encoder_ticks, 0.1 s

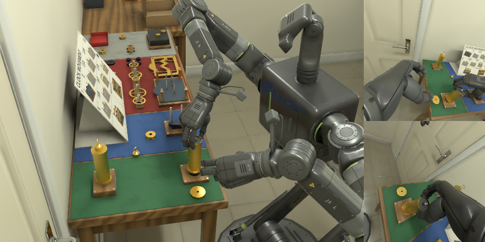R joints -40 147 70 130 85 -59 71, 375 -42 153, 3 -6 -100, 87 49 0, 38, tips 15 20 124, 24 71 125, 7 73 125, -10 43 56, -22 42 51. L joints 75 71 -36 124 100 -64 69, 414 174 260, -4 -76 -65, -100 5 0, 57, tips 15 -11 124, 23 -82 126, 6 -83 125, -10 -40 66, -21 -39 60. Torso joints 238. Base. Camera 795 825 969, -31 -73 -61, -92 40 0
1591,3721,2840,3531,3013,1375,2857,38,15,20,124,24,71,125,7,73,125,-10,43,56,-22,42,51,2903,2851,1644,3453,3180,1315,2831,57,15,-11,124,23,-82,126,6,-83,125,-10,-40,66,-21,-39,60,238,0,0,2048

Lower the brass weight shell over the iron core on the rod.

1593,3719,2841,3531,3017,1375,2854,38,15,19,124,24,72,125,7,74,125,-10,42,56,-21,41,52,2921,2815,1615,3475,3125,1283,2838,58,15,-11,124,23,-83,126,6,-84,125,-10,-40,66,-21,-39,60,238,0,0,2048
